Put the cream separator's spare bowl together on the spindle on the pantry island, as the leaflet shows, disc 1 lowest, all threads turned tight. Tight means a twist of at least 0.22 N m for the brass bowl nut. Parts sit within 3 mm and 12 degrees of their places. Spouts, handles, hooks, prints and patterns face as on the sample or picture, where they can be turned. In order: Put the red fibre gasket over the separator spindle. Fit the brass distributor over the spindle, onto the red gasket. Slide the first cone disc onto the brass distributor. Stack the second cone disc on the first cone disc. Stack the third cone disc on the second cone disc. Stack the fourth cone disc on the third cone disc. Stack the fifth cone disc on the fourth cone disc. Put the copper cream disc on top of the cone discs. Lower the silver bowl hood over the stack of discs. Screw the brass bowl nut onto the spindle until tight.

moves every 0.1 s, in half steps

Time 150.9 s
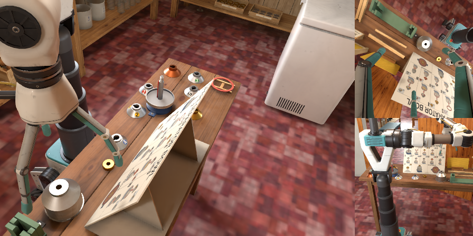C545 R459610323500600500538500593175t500404700i583548700m417548700e369555331

R498496502
B499503500
B497512500
R499496506 B494525500
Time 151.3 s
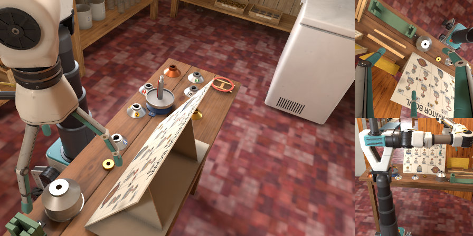C545 R459610324500600501538499593175t500404700i583548700m417548700e369555333

B491538500
B489549500
B487556500
B485561500
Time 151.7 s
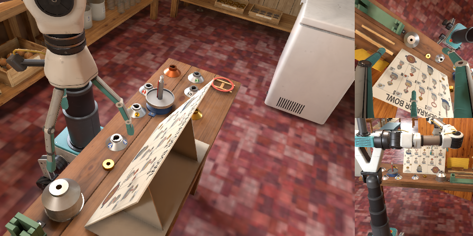C545 R463609347500600500538500593175t500404700i583548700m417548700e373555351

B484564500
B484564500
B485561500
B486556500
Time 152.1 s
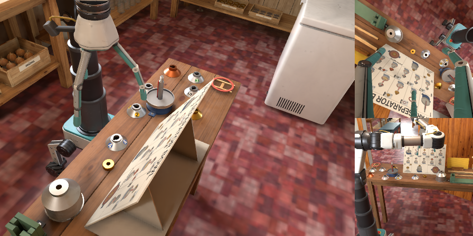C545 R467609375500600500538500593175t500404700i583548700m417548700e377555379

R497502494 B488550500
B490541500
B493530500
B500498500
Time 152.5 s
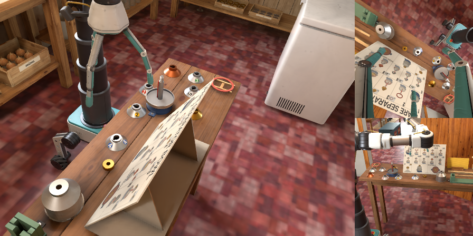C545 R469608387500600499538501593175t500404700i583548700m417548700e378555393

R491508481 B499502500
hold
hold
hold
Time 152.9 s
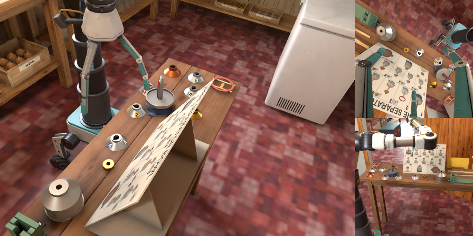C545 R467610384500600501538499593175t500404700i583548700m417548700e378555393

hold
hold
hold
hold
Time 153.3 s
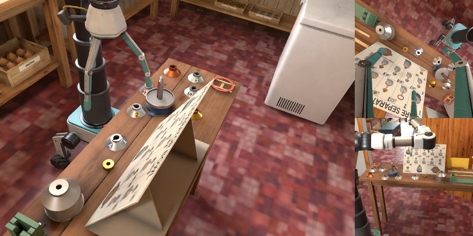C545 R468609386500600500538500593175t500404700i583548700m417548700e379555393

hold
hold
hold
hold
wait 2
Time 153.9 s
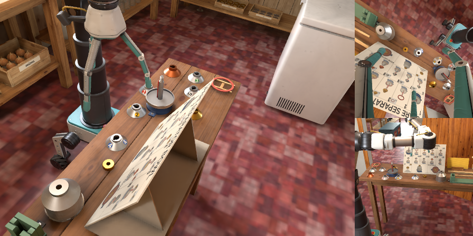C545 R468610385500600500538500593175t500404700i583548700m417548700e378555393

R513504518t500502500i498499500m502499500
R531512535t500508500i493496500m507496500
R558524563500502500500t500512500i490494500m510494500
R578534584500506500500t500511500i490495500m510495500
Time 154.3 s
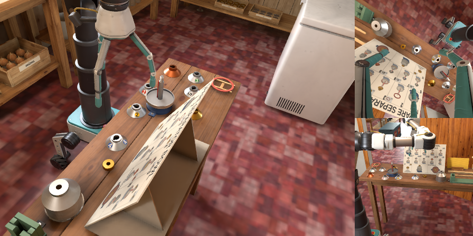C545 R474612391500600500538500592158t500415700i574543700m426543700e383557392

R595542601500510500500t500511500i491495500m509495500
R602546608500512500500t500511500i491495500m509495500
R605546611500516500500t500511500i491494500m509494500
R605546611500518498500t500505500i497498500m503498500
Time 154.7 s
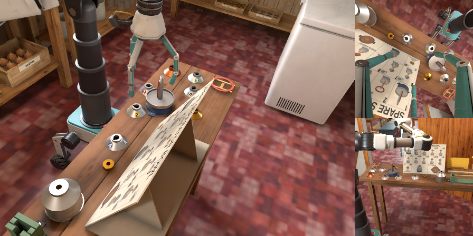C545 R492620408499600500545500589131t500429700i562536700m438536700e402566392

R606546613500520498500t500511501i486492501m514492501e620548521
R606546613500518498500t500501500i499499500m501500500e621544529
R605546611500518498500t500500499i499500500m501500500
R605546611500518498500t500499499i503502499m497501499
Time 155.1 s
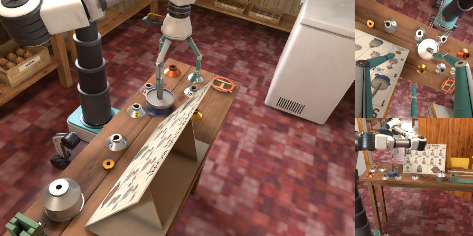C545 R510629426500600500555500584123t500432699i559534700m441534700e423575396

R605546611500520498500t500501500e619524550
R605546611500520500500e615514555
R605546609500520498500e612512561
R605546609500518498500
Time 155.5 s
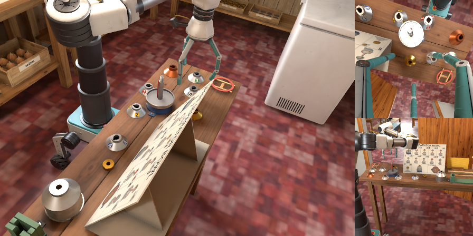C545 R528637444499600500564500577122t500433700i558534700m442533700e444578405

R605548609500518498500
R605546609500518498500
R605546611500520498500
R603546612500520498500
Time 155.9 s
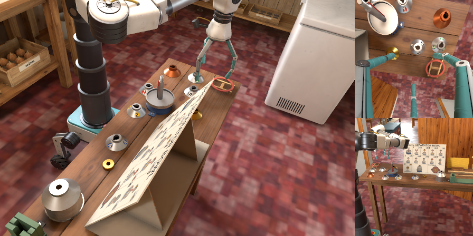C545 R547645462499600500572501569122t500433700i558534700m442533700e463583421

R605548611500518498500
R600552606500516498500
R588564592500512498500
R568578571499508496500
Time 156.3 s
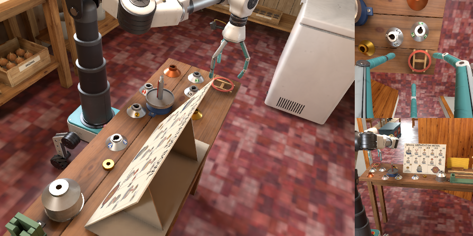C545 R564655479499600500578501562122t500433700i558534700m442533700e478585441

R541576546
R518562523e513516536
R505538507500502498500e503508516
R500518502
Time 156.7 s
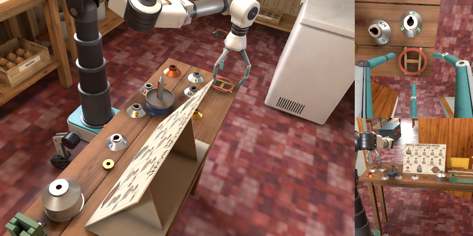C545 R568665483500600500579500561122t500433700i558534700m442533700e482588450

hold
hold
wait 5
R497496505
R497496507
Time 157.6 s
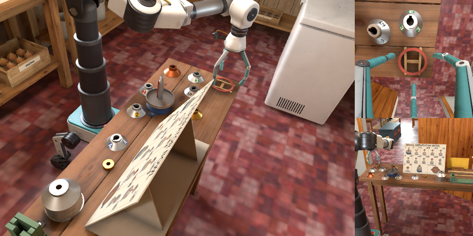C545 R568666483500600500579500561122t500433700i558534700m442533700e481589450

hold
R499496504
hold
hold
R494518499t500504500i496498500m504498500
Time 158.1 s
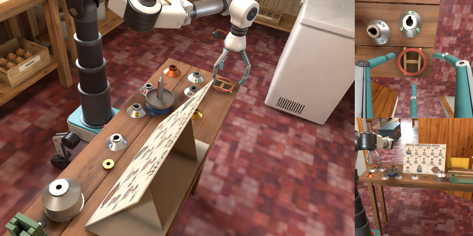C545 R568666484500600500579500561122t500433700i558534700m442533700e482589450

R491536495
R491546494t500504500i496497500m504498500
R495536497t500504500i494496500m506497500
Rt500516499i481489499m520489499
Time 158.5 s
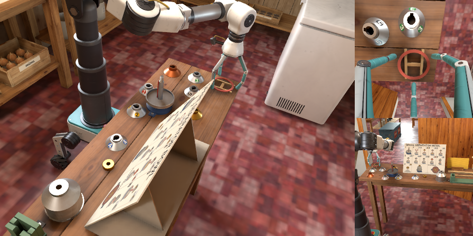C545 R567672482500600500579500561110t500438700i553530700m447530700e480592451

R499506504t500503500i496498500m504498500
Rt500496500i506504500m494504500
Rt500493500i508505500m491505500
Rt500497500i505503500m495503500
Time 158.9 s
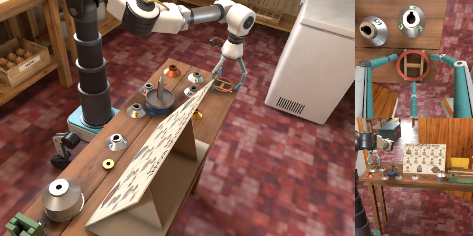C545 R567673483500600500579500561108t500440700i552530699m448530700e480592451

R498498502
Rm501500500
Ri499500500
Rt500505500i496497500m504497500
Rm504497500
Rt500505500i496497500m504497500
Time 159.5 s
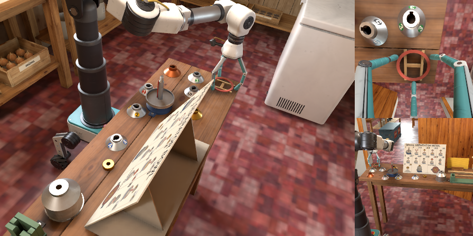C545 R567673483500600500579500561102t500443700i550528699m450529699e480592451

Rt500505500i496498500m504498500
Rt500503500i496498500
Rt500507500i491495500m509495500
Rt500507500i490495500m510494500
Rt500508499i491495499m510494499
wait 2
Rt500506500m509494500
Rt500505500i493496500m507495500
Rt500504500i495497500m506496500
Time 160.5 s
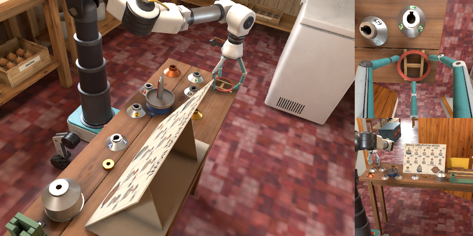C545 R567673483500600500579500561094t500447699i546527699m453527700e480592451

hold
R498496502t500506500i493496500m508495500
R498488502i492495500
R498476502m509494500
R498456502498498500500
R498434502498494500500
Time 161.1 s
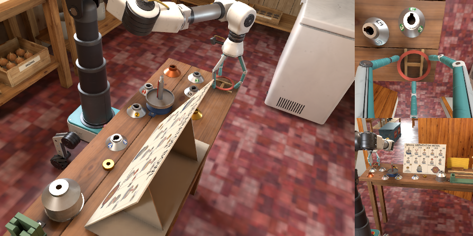C545 R567670482500600500579500561094t500447699i546526700m454527700e480591450

R499400504500490500500
R497370505500484500500
R498346502500478500500e516428477
R494342501500474500500e516420475
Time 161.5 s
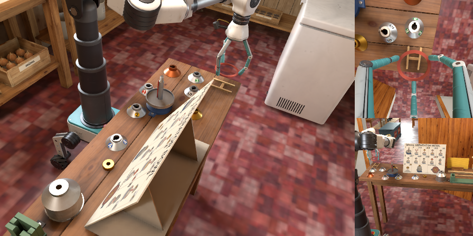C545 R567651483501600500574500567094t500447699i546526700m454527700e482583446

R478358492500470502500
R455386477500468502500
R421428453498468502500e456464412
R391464434498468500500e429474385
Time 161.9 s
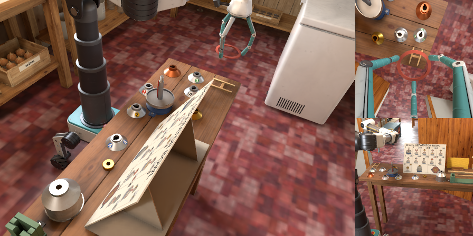C545 R561631479500600500561500579094t500447699i546526700m454527700e480573437

R370486422500468500500e404488371
R359496417500468502500e391500377
R355498418501468504500
R357498418501468504500
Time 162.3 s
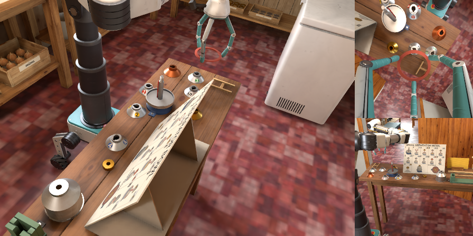C545 R538629465501600499545500589094t500447699i546526700m454527700e462572416

R357498418500468502500
R359500417500468502500
R362506421500468502500
R373520427500470502500
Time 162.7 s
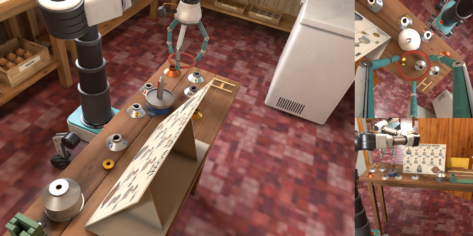C545 R514630451501600500527500596094t500447699i546526700m454527700e439572401

R405546446498470502500
R441574468498474502500
R473600486498478502500
R489612496500484502500e478534502
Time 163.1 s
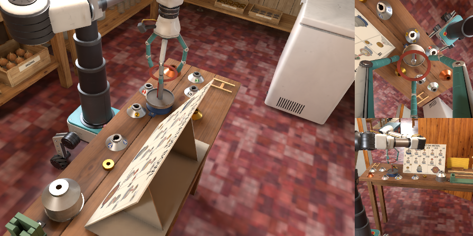C545 R502640444500600500511500599094t500447699i546526700m454527700e424575396

R496598501e487532504
R499574504t500507500m508493499
R501544504
R501522504
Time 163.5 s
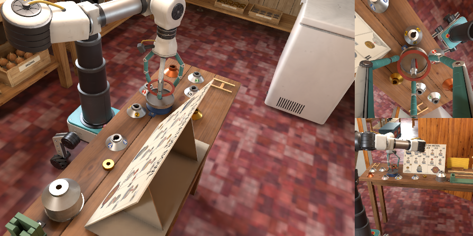C545 R501655444500600500507500600094t500447699i546526700m453526700e423580397

Ri492495499m509494499
hold
hold
R498510500i493495500
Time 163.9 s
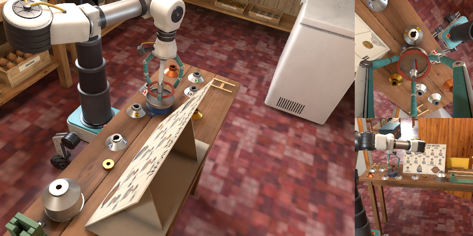C545 R501656444500600500507500600094t500447699i546526699m453526699e423580397

R496522501
R496530501
R496530503
R498526502
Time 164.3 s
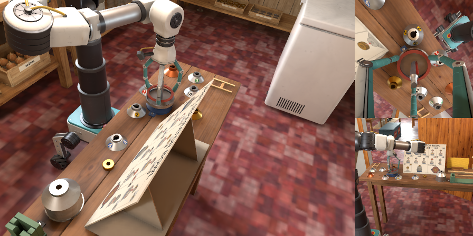C545 R501661443500600500508500600094t500447699i546526700m454526699e422582398

R498518502
R498510502
hold
hold
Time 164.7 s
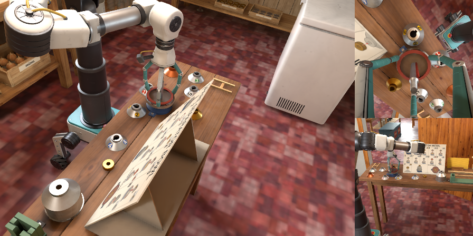C545 R501663443500600500508500600094t500447699i547526700m453526699e422583398

hold
Rt500505500i494496500m506496500
Rt500502500i498499500m502499500
Rt500499500i501500500m499500500
Rt500499500i501501500m499501500
Rt500498500i502501500m498501500
Rt500498500i502501500m498501500
Rt500496500i503502500m496502500
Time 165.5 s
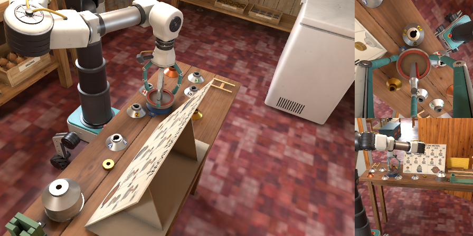C545 R501663443500600500508500600100t500444699i549527700m451528699e422583398

hold
Rm499501500
Ri501501500
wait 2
R500476502500498498500t500506500i495498500m505497500
R500448502500496498500t500511500i490495500m510495500
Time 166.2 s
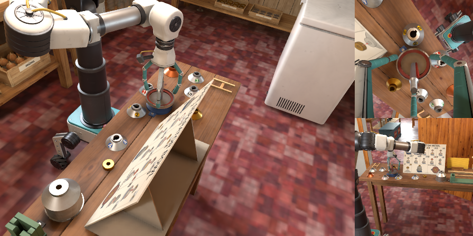C545 R501663443500600500507500600102t500443699i550529700m450529699e422583398

R500408502500490500500t500512500i490494500m511494500
R499380504500482500500t500512500i490494500m511494500
R501368504498472500500t500512500i490494500m510494500
R505376503498466500500t500505500i495498500m504498500
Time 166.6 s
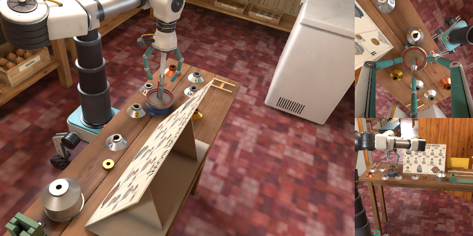C545 R501645443501600500498500600070t500460700i536521700m464521699e422576396

R530408497500462502500t500505499i493496499m506496499
R559448489500460502500t500502500i498499500m502499500e544478508
R596492481500460502500i498499500m502499500e569494522
R620530477500460500500t500506499i493496499m507496499e581508532
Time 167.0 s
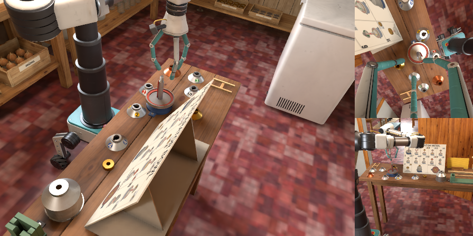C545 R509634441500600500476500597061t500464699i532519699m468518699e430572397

R628564475500460500500t500501500i498499500m501499500
R618590477500460498500t500505499i494496499m506496499
R590610480498464498500t500498501i502501501m498501501
R560618485498472498500
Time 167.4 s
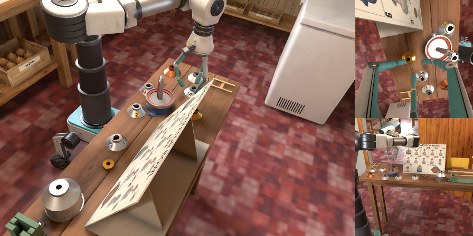C545 R529647437499600501454499589050t500468699i527515699m473515699e444576405

R531602492498482498500
R512578498
R504544501
R500522502
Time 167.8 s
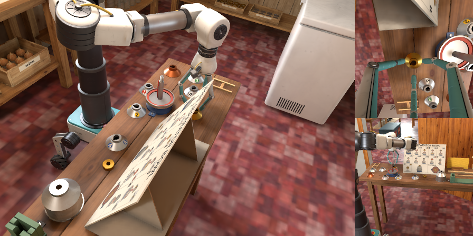C545 R534662435499600500447500585056t500465700i529517700m471517700e446582408

hold
R498500502500500498500
hold
hold
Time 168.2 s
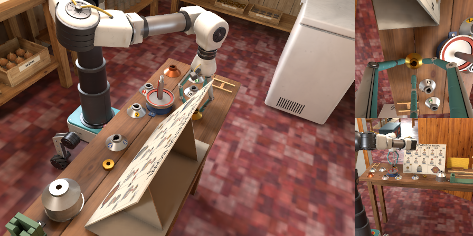C545 R534663435500600500447500585056t500465700i529517700m471517700e446583408

hold
R499516504t500503500i497498500m503499500
R499534506t500505500i495497500m504498500
R499544506t500505500m504497500
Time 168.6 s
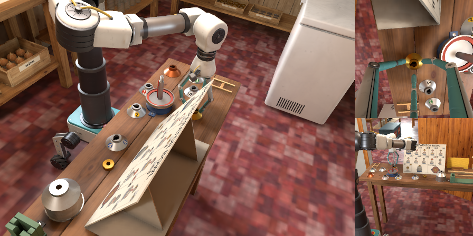C545 R534666436500600500447500585050t500468700i527515700m473516700e446584408

R501538504t500505500i495497500m504497500
R498522502t500505500i495497500m504497500
Rt500505500i495497500m505498500
R498500502t500505500i495497500m505498500
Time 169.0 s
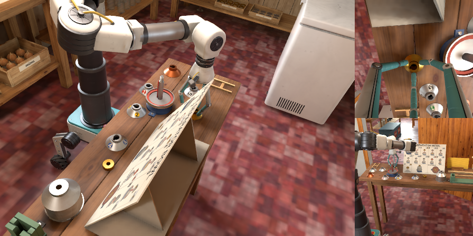C545 R534671436500600500447500585038t500474700i521512700m477513699e446586409

Rt500505500i495497500m504498500
Rt500505500i495497500m504497500
Rt500501500i500500499m504497500
Rt500503499i495497498m504498499
Rt500508497i489493496m509495496
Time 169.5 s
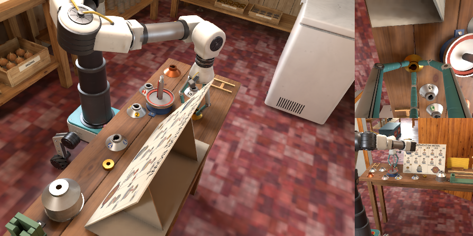C545 R534671436500600500447500585030t500479700i518510700m482511700e446586409

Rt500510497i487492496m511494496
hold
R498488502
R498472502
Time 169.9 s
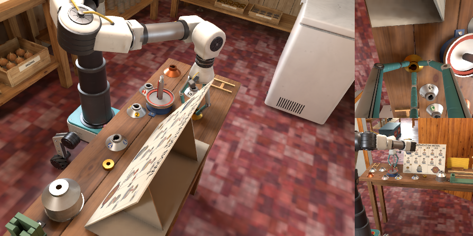C545 R534671436500600500447500585027t500480699i517510699m483511699e446586409

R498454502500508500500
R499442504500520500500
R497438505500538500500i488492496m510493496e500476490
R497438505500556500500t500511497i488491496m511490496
